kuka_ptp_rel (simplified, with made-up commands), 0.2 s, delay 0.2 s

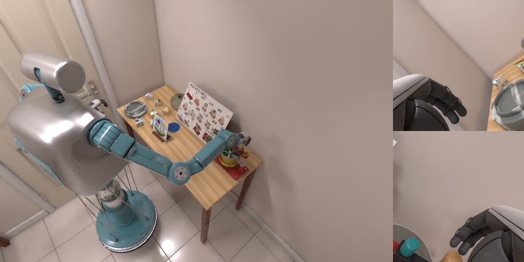R joints 21 55 -1 73 40 -52 18, 512 -621 243, 16 -7 -99, 88 -45 17, 40, tips 15 19 125, 24 74 126, 6 75 125. L joints -32 15 7 126 -6 -29 25, 361 329 160, 48 7 -88, -87 -13 -48, 41, tips 15 -19 125, 24 -75 125, 7 -75 126. Torso joints 452. Base. Camera -248 -805 1211, 56 35 -75, 53 -85 0

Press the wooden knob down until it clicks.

R: PTP_REL {A1 0.04, A2 0.10, A3 0.03, A4 0.16, A5 0.04, A6 -0.20, A7 0.06}
R: GRIP(40.7)
L: GRIP(40.9)
